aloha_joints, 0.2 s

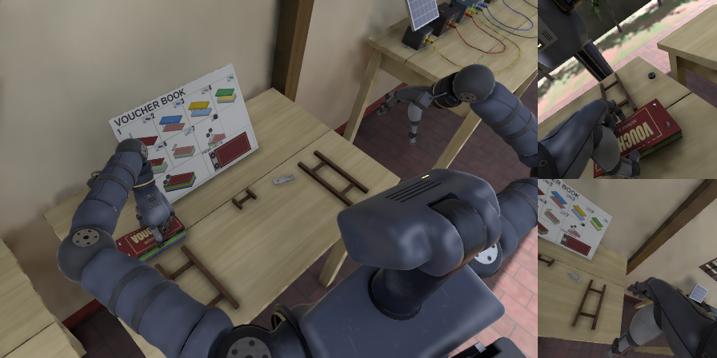R joints 110 85 -70 126 -89 94 -139, 399 -350 312, 0 0 -100, 100 0 0, 96, tips 15 -12 123, 21 106 124, 4 106 125, -13 107 122, -28 104 102. L joints 89 32 -104 64 116 -107 -132, 517 265 44, -3 14 -99, 97 23 1, 38, tips 16 -11 114, 15 -83 115, 6 -44 68, -10 -41 60, -21 -41 55. Torso joints 620. Base. Camera -34 313 928, 52 -37 -77, -47 -88 10
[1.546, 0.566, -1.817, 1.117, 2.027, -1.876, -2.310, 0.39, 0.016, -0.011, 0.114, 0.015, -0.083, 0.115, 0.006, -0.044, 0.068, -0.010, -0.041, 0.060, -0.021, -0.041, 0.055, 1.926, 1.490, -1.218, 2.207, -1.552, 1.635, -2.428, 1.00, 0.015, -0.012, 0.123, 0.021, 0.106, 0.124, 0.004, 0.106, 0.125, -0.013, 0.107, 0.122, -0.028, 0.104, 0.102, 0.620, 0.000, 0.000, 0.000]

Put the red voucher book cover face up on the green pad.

[1.536, 0.561, -1.818, 1.103, 2.020, -1.870, -2.320, 0.38, 0.016, -0.011, 0.115, 0.015, -0.083, 0.116, 0.006, -0.045, 0.067, -0.010, -0.041, 0.059, -0.021, -0.041, 0.054, 1.925, 1.484, -1.220, 2.203, -1.555, 1.635, -2.427, 1.00, 0.015, -0.012, 0.123, 0.021, 0.106, 0.124, 0.004, 0.106, 0.125, -0.013, 0.107, 0.122, -0.028, 0.104, 0.102, 0.619, 0.000, 0.000, 0.000]
